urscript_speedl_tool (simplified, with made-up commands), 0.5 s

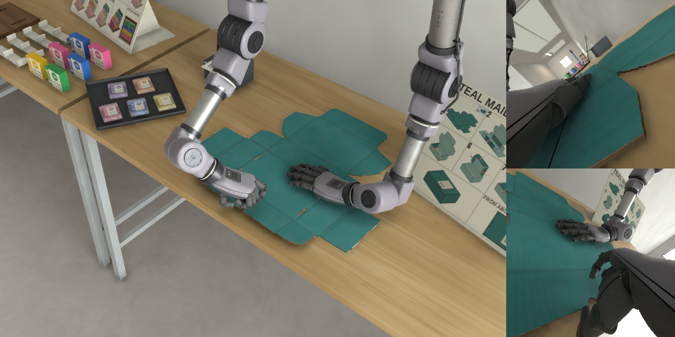R -20 1078 1056, 13 99 -1, 99 -13 3, 30, tips 14 15 109, 24 77 110, 5 44 74, -11 40 66, -27 38 59. L 180 1148 1149, -31 91 27, 66 41 -63, 30, tips 56 -104 75, 30 -143 97, 5 -154 102, -20 -145 98, -44 -122 85. Base. Camera 1915, 0 67 74, 100 0 0

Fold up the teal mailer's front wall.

right: speedl(in_tool([0.018, 0.026, -0.054, 0.00, 0.00, 0.00]), a=5)
right: rq_move(191)
right: set_thumb([0.003, 0.003, -0.003])
right: set_index([0.000, 0.000, 0.000])
right: set_middle([0.000, 0.000, 0.000])
right: set_ring([0.000, 0.000, 0.000])
right: set_little([0.000, 0.000, 0.000])
left: speedl(in_tool([0.000, 0.000, 0.000, 0.00, 0.00, 0.00]), a=5)
left: rq_move(216)
left: set_thumb([0.003, 0.000, 0.000])
left: set_index([0.000, 0.000, 0.000])
left: set_middle([0.000, -0.003, -0.004])
left: set_ring([0.000, -0.002, -0.002])
left: set_little([0.000, 0.000, 0.000])
set_base([0.000, 0.000, 0.000])
